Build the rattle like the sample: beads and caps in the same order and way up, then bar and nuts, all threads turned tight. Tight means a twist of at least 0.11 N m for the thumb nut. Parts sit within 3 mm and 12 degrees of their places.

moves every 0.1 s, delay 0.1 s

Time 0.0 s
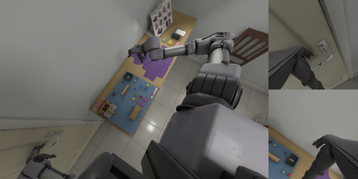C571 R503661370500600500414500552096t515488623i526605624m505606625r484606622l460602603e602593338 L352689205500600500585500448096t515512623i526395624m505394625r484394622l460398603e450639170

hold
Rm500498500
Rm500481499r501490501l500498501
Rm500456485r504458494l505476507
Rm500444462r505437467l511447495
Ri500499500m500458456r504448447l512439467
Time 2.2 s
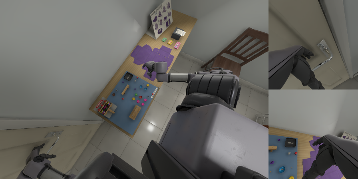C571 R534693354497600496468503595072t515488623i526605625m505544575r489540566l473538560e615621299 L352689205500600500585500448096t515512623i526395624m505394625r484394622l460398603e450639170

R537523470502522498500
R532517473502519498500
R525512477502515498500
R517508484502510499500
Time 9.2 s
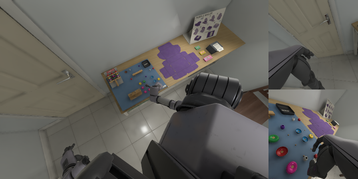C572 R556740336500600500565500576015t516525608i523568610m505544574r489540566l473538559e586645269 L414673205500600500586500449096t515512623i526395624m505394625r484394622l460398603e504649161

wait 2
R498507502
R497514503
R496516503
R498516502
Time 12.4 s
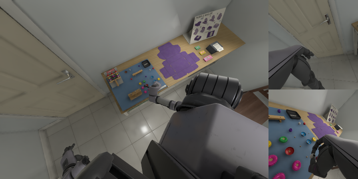C572 R550734336500600500552500585004t515532608i522557609m505544566r488541559l473539554e587645267 L414673205500600500586500449096t515512623i526395624m505394625r484394622l460398603e504649161

R470466491500462500500
R467469491500462500500
R465471490500462500500
R464473489500461501500
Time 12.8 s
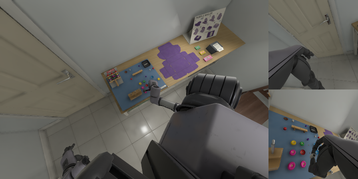C572 R537720332501600500501500600004t515532608i522557609m505544566r488541559l473539553e595640261 L414673205500600500586500449096t515512623i526395624m505394625r484394622l460398603e504649161

R462475489500461501500
R460478489500461501500
R458481488500462501500
R457485488499461500500
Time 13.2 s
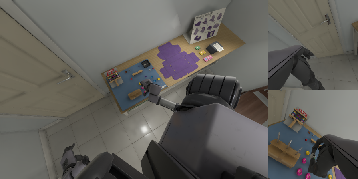C572 R520709327501600501446500584004t515532608i522557609m505544566r488541559l473539553e596639259 L414673205500600500586500449096t515512623i526395624m505394625r484394622l460398603e504649161

R457489488499462500500
R457494489499463501500
R460500488499466501500
R466503490499474501500
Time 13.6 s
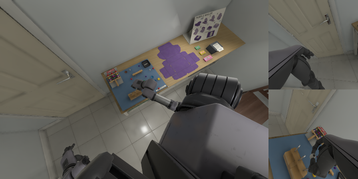C572 R501706321501600501408500539004t515532608i522557609m505544566r488541559l473539553e586645264 L414673205500600500586500449096t515512623i526395624m505394625r484394622l460398603e504649161

R476505493499486500500
R485506496
R491505497
R495503499500500501500
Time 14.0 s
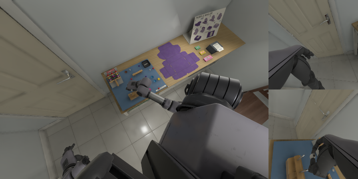C572 R493708319501600500404501527004t515532608i522557609m505544566r488541559l473539553e578647264 L414673205500600500586500449096t515512623i526395624m505394625r484394622l460398603e504649161

hold
R500500500500500500500
hold
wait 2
R500501494
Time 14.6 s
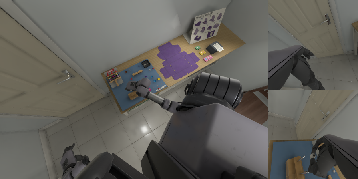C572 R493708319500600500404500527004t515532608i522557609m505544566r488541559l473539553e578647264 L414673205500600500586500449096t515512623i526395624m505394625r484394622l460398603e504649161

R499501489
R499502488
R500503492
R500504495
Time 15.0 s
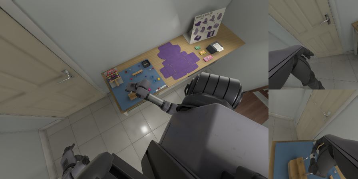C572 R492709315500600500404500527004t515532608i522557609m505544566r488541559l473539553e577647259 L414673205500600500586500449096t515512623i526395624m505394625r484394622l460398603e504649161

R500505498
R500505499
R500506500
R500508500
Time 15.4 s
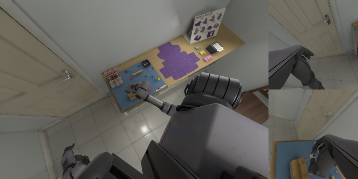C572 R492711314500600500404500527004t515532608i522557609m505544566r488541559l473539553e577647259 L414673205500600500586500449096t515512623i526395624m505394625r484394622l460398603e504649161

R500509500
R500508500
R500506500
R499503500
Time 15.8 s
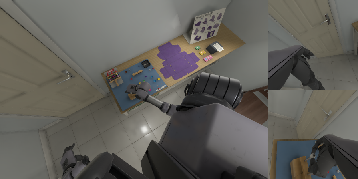C572 R492714314500600500404500527004t515532608i522557609m505544566r488541559l473539553e576647259 L414673205500600500586500449096t515512623i526395624m505394625r484394622l460398603e504649161

R500503500
hold
hold
hold
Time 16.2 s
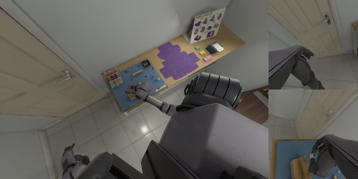C572 R492715314500600500404500527003t515532607i522557609m505544566r488541559l473539553e576647259 L414673205500600500586500449096t515512623i526395624m505394625r484394622l460398603e504649161

R501499499
R501497499
R501496500
R500496501
hold
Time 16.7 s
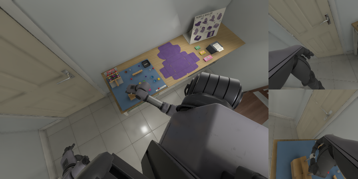C572 R492714314500600500404500527004t515532608i522557610m505544566r488541559l473539553e576647259 L414673205500600500586500449096t515512623i526395624m505394625r484394622l460398603e504649161

hold
hold
R500502501
R500504501
R500505500
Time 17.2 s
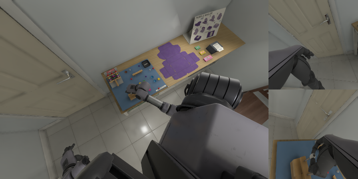C572 R492713314500600500404500527004t515532608i522557610m505544566r488541559l473539553e576647259 L414673205500600500586500449096t515512623i526395624m505394625r484394622l460398603e504649161

R500504500
hold
R501502499
hold
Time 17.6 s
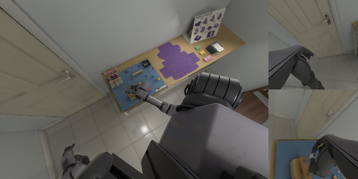C572 R492715315500600500404500527004t515532608i522557609m505544566r488541559l473539553e576647259 L414673205500600500586500449096t515512623i526395624m505394625r484394622l460398603e504649161

hold
R501502500
hold
R501499500
R501497500
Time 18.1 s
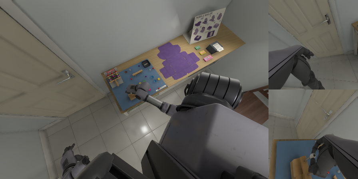C572 R492715314500600500404500527004t515532608i522557609m505544566r488541559l473539553e576647259 L414673205500600500586500449096t515512623i526395624m505394625r484394622l460398603e504649161

R501497500
R500496500
hold
hold
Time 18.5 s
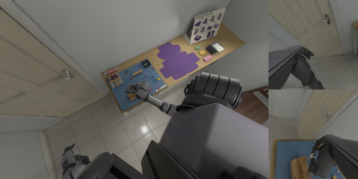C572 R492713314500600500404500527004t515532608i522557610m505544566r488541559l473539553e576647259 L414673205500600500586500449096t515512623i526395624m505394625r484394622l460398603e504649161

R501501500
R501502500
R500504500
R500506500
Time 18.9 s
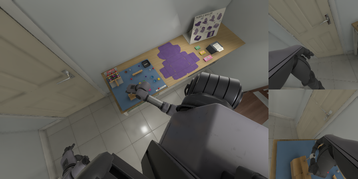C572 R493714314500600500404500527004t515532608i522557610m505544566r488541559l473539553e576647259 L414673205500600500586500449096t515512623i526395624m505394625r484394622l460398603e504649161

hold
R501503500
Rt501502500r500501500
hold
hold
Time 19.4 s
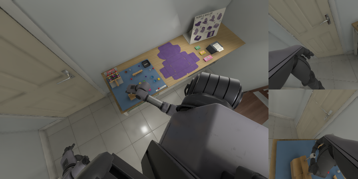C572 R492715315500600500404500527004t516532608i522557609m505544566r488542559l473539553e576647259 L414673205500600500586500449096t515512623i526395624m505394625r484394622l460398603e504649161

R501500499
R501498499
R500497500
R499497500
R498497501
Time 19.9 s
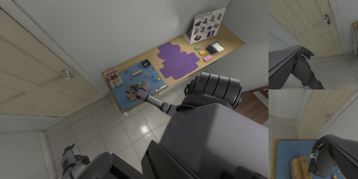C572 R493714314500600500404500527004t516531608i522557609m505544566r488542559l473539553e576647259 L414673205500600500586500449096t515512623i526395624m505394625r484394622l460398603e504649161

hold
R500500500
R500502500
R500504500
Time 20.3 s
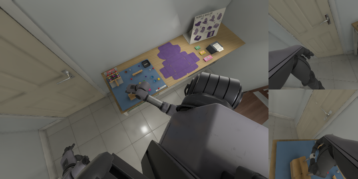C572 R492714315500600500404500527004t516531608i522557609m505544566r488542559l473539553e576647259 L414673205500600500586500449096t515512623i526395624m505394625r484394622l460398603e504649161

R500504500
R500504500
hold
hold
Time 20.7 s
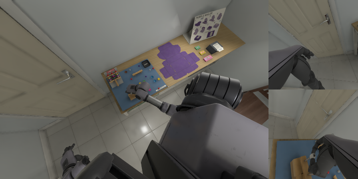C572 R492715315500600500404500527004t516531608i522557609m505544566r488542559l473539553e576647259 L414673205500600500586500449096t515512623i526395624m505394625r484394622l460398603e504649161

hold
R500510500
R500519500
R500522499
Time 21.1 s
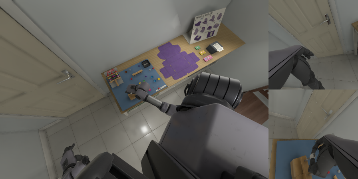C572 R492717315500600500404500527004t516531608i522557609m505544566r488542559l473539553e575648260 L414673205500600500586500449096t515512623i526395624m505394625r484394622l460398603e504649161

R500520500
R500516500
R500510500
R500505500
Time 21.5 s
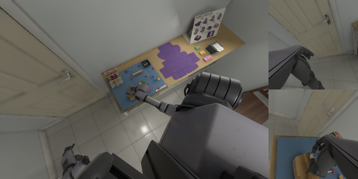C572 R492725314500600500404500527004t516531608i522557609m505544566r488542559l473539553e573648261 L414673205500600500586500449096t515512623i526395624m505394625r484394622l460398603e504649161

hold
hold
hold
Rt500502499i500498499
